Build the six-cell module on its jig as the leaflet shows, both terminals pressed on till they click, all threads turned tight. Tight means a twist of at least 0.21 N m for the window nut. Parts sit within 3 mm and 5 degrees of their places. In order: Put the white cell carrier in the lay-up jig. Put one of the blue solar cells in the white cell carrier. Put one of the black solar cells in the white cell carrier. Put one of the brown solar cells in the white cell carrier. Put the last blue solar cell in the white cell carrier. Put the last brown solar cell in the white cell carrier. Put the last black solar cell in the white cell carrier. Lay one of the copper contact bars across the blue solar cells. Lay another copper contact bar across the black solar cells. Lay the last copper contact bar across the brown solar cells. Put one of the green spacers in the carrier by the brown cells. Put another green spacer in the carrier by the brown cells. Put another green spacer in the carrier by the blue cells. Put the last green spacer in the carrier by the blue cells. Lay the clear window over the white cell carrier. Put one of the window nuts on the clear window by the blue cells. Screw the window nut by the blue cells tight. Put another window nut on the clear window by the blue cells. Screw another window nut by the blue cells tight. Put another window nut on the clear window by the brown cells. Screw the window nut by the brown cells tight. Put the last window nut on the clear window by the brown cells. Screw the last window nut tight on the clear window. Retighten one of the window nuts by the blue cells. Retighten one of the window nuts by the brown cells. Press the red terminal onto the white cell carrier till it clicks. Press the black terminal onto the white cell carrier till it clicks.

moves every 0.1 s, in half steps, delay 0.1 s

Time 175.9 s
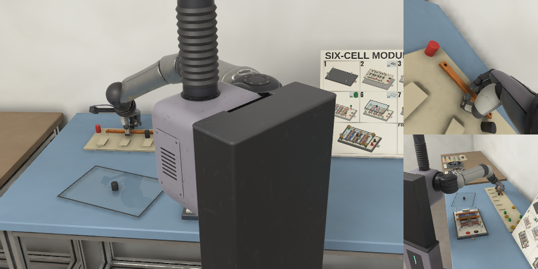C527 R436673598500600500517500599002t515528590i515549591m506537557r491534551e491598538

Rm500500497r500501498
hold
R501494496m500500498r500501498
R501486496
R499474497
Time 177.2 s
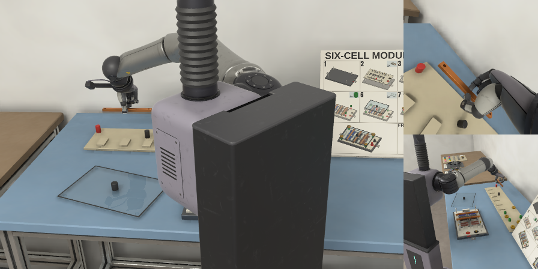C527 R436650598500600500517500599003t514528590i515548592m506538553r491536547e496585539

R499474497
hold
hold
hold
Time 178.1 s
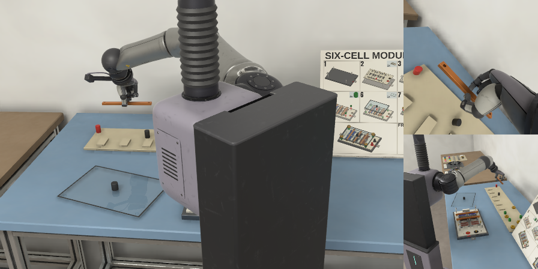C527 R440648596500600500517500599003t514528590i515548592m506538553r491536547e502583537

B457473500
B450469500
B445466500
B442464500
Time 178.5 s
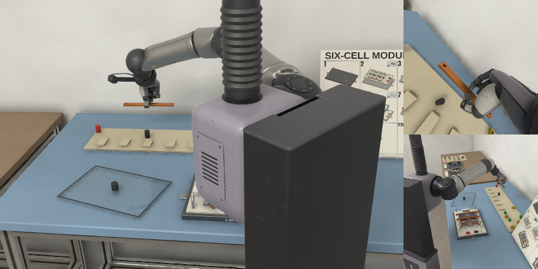C527 R460648591500600500517500599003t514528590i515548592m506538553r491536547e524583530

B441463500
B442464500
B445466500
B450469500
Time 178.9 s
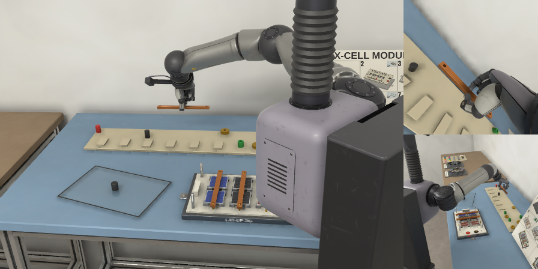C527 R487647582500600500517500599003t514528590i515548592m506538553r491536547e550584522

B457473500
B465478500
B475484500
B485491500
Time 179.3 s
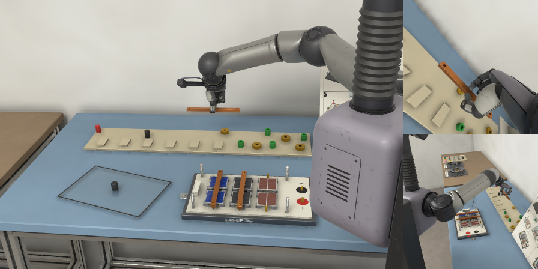C527 R506647576500600500517500599003t514528590i515548592m506538553r491536547e567584516

hold
hold
hold
hold
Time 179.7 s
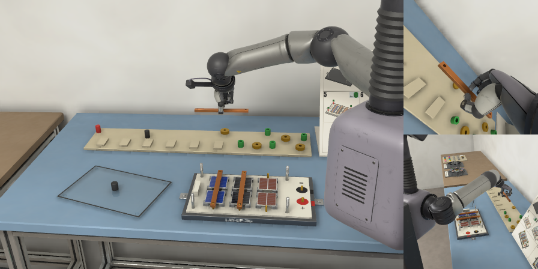C527 R508648575500600500517500599003t514528590i515548592m506538553r491536547e569583516

hold
hold
hold
hold
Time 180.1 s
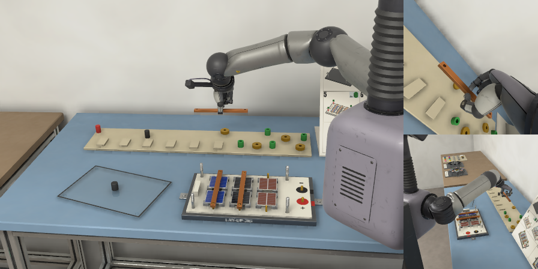C527 R508648576500600500517500599003t514528590i515548592m506538553r491536547e569583516

R502496490500504500500
R506496480500510500500
R512496465500518500500
R516496448500528500500
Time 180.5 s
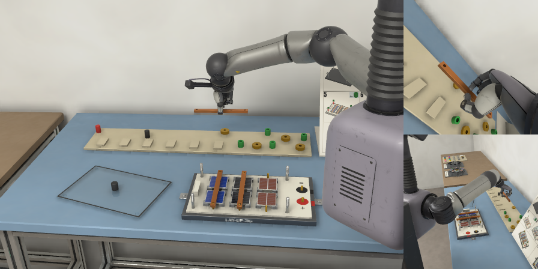C527 R509648574500600500520500598003t514528590i515548592m506538553r491536547e569582516

R524496419500544500500
R533496396500558500500
R540496375501570498500
R545496361501578498500
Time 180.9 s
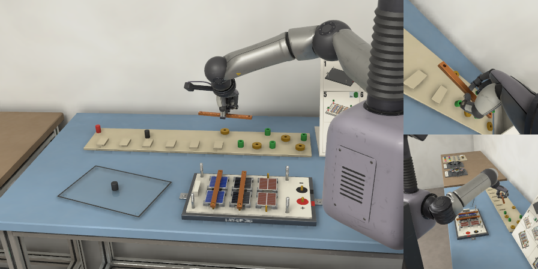C527 R512648562499600500542500591003t514528590i515548592m506538553r491536547e570578515

R547496355499582497500
R549498352498584499500
R549498352498584499500
R550498350498584499500
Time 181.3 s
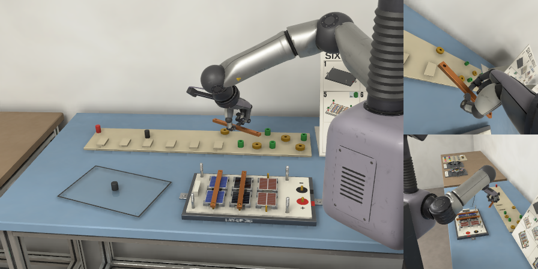C527 R519648541499600500576500565003t514528590i515548592m506538553r491536547e570574514

R550496350499584497500
R549496349499584497500
R548498350499584497500
R547506355498582499500
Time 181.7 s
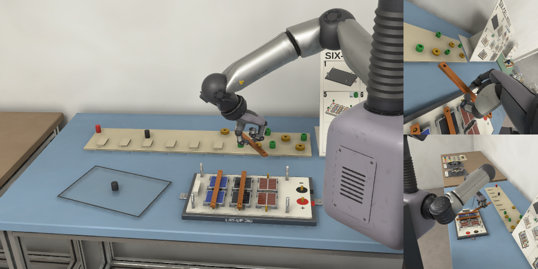C527 R527648518499600501597500526003t514528590i515548592m506538553r491536547e571573513

R539534376498572499500
R532564405498556499500
R519578440
R510574468498518499500
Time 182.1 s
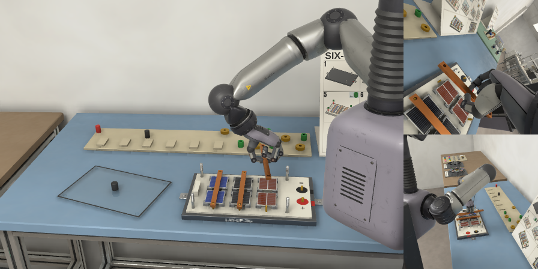C527 R533653500500600501599500489003t514528590i515548592m506538553r491536547e571575514

R503550485
hold
hold
hold
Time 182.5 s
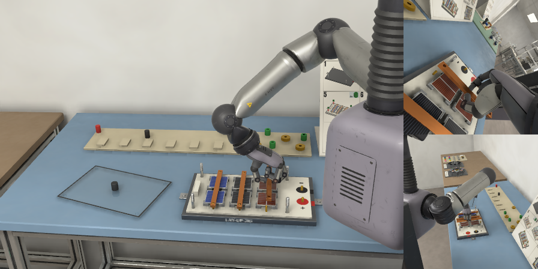C527 R534662497500600500599500484003t514528590i515548592m506538553r491536547e569579515

hold
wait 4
R496508502500502500500
R492518504
R491520506503502499500
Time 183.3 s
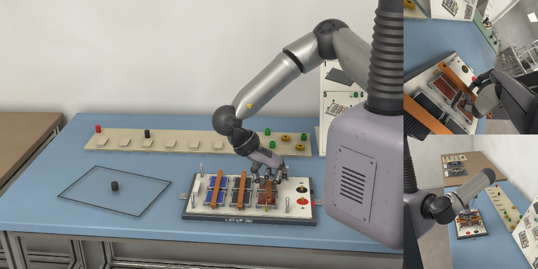C527 R533663498500600500599500484003t514528590i515548592m506538553r491536547e569580515

hold
R497506501
R499502497
R501504496
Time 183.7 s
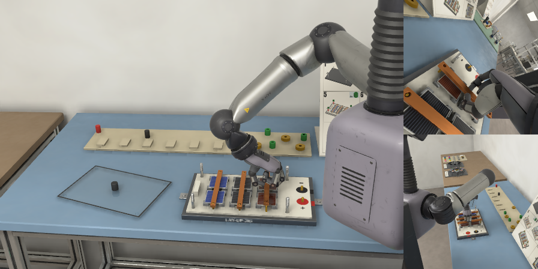C527 R533665498500600501599500483003t514528590i515548592m506538553r491536547e567581515

R499506497
R499506497
R501506498
R501504498
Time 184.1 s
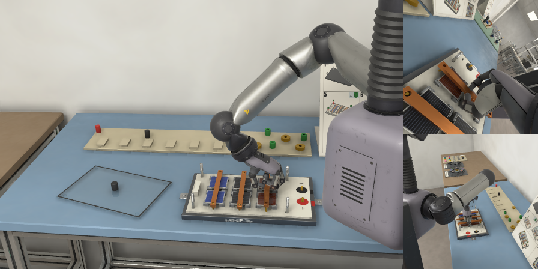C527 R533666498500600501599500483003t514528590i515548592m506538553r491536547e567581515

hold
hold
hold
R499498497
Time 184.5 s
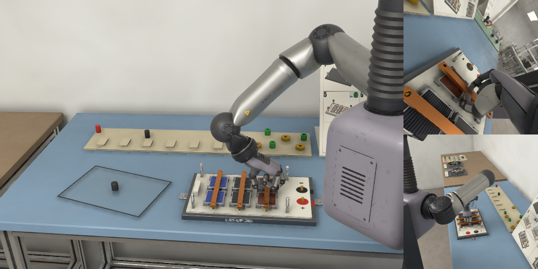C527 R533667498500600501599500483003t514528590i515548592m506538553r491536547e567582515

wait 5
R499502497
R499504497497500501500
hold
hold
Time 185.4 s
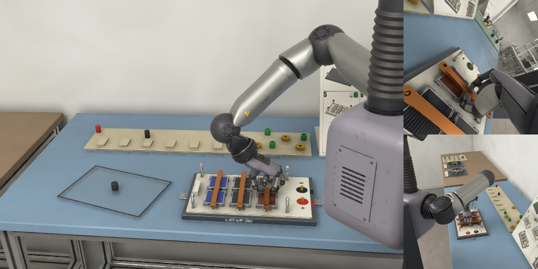C527 R533667498500600500599500483003t514528590i515548592m506538553r491536547e567582515

hold
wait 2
R499500497t501503499i501496498
Rt500501499i500499499
Rt500499500i500501500
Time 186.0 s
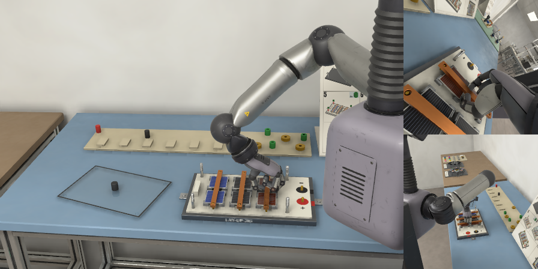C527 R533667498500600500599500483004t515527591i515549592m506538553r491536547e567582515

Rt500498500i500502500
Rt500497500i500503500
R501498498t500495501i500504500
Rt500496500i499506500m500499504r500499504
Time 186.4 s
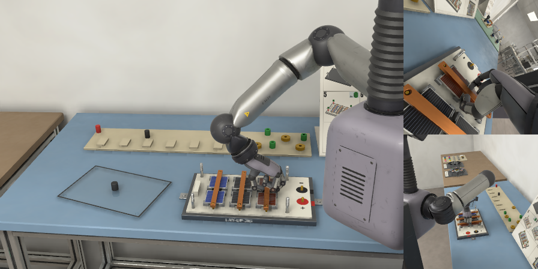C527 R533667498500600500599500483008t514524591i515552592m506538553r491536547e567582515

Rt500498500m500499506r500498505
Rm500499506r500498506
Rm500500505r500499504
Rr500500503
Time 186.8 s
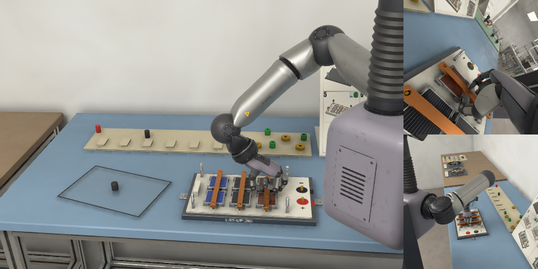C527 R533667498500600500599500483012t514522591i515556592m506536560r491534554e567582515

Rm500500502
hold
hold
Rm500500501
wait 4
R498500499
hold
hold
hold
R501478498
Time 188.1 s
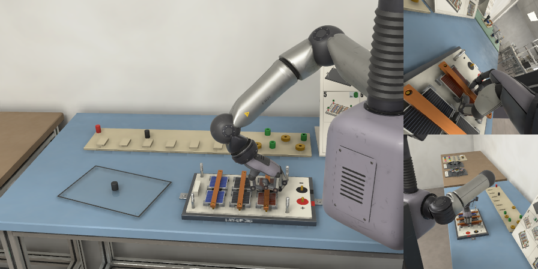C527 R533668498500600500599500483012t514522591i515556592m506536563r491534555e567583515

R501456498
R501436498
R499432497
R499448497
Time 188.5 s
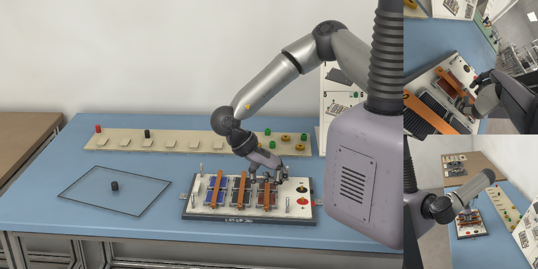C527 R533659498500600500599500483012t514522591i515556592m506536563r491534555e569578515

hold
hold
hold
hold
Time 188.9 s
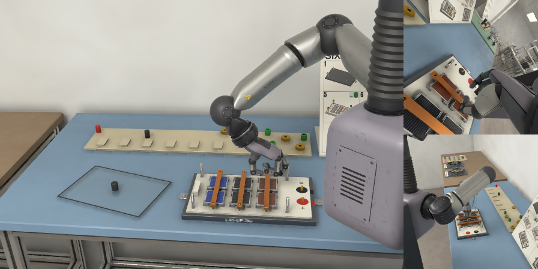C527 R533656498500600500599500483012t514522591i515556592m506536563r491534555e570576514

hold
Rt500498503i499504504m500500503
Rt500489511i500514512m499504519
Rt501478513i501525512m498524536
Rt500474509i505525507m498544536
Rt499480503i505517501m499544522
